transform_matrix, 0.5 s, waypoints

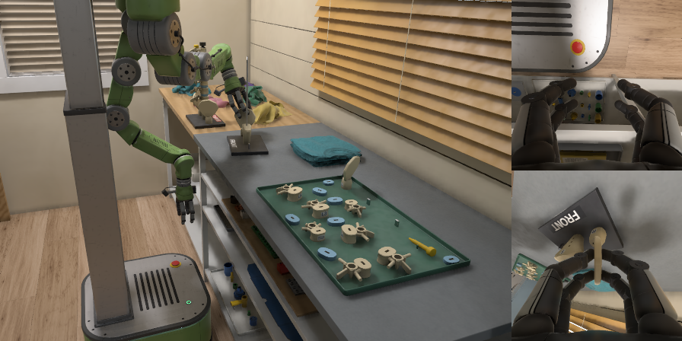R 465 187 862, 22 -49 -85, 65 72 -25, 2, tips 19 -8 146, 18 10 146, -18 9 145, -18 -9 145. L 207 189 437, 0 0 -100, 0 100 0, 59, tips 18 38 146, 18 -38 147, -18 -38 146, -18 38 147. Base. Camera -90 -1402 1320, 33 86 -39, 94 -35 2
right matrix: -0.730 0.648 0.216 0.465 0.496 0.720 -0.486 0.187 -0.470 -0.248 -0.847 0.862; gripper: 0.002; thumb: 0.019 -0.008 0.146; index: 0.018 0.010 0.146; middle: -0.018 0.009 0.145; ring: -0.018 -0.009 0.145
left matrix: -1.000 0.001 -0.002 0.207 0.001 1.000 0.000 0.189 0.002 -0.001 -1.000 0.437; gripper: 0.059; thumb: 0.018 0.038 0.146; index: 0.018 -0.038 0.147; middle: -0.018 -0.038 0.146; ring: -0.018 0.038 0.147
base: 0.000 0.000 0.000

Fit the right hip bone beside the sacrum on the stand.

right matrix: -0.730 0.648 0.216 0.465 0.496 0.721 -0.484 0.187 -0.469 -0.247 -0.848 0.854; gripper: 0.001; thumb: 0.019 -0.009 0.146; index: 0.018 0.011 0.146; middle: -0.018 0.010 0.146; ring: -0.018 -0.010 0.146
left matrix: -1.000 0.001 -0.006 0.207 0.001 1.000 0.000 0.189 0.006 0.000 -1.000 0.437; gripper: 0.060; middle: -0.018 -0.038 0.147
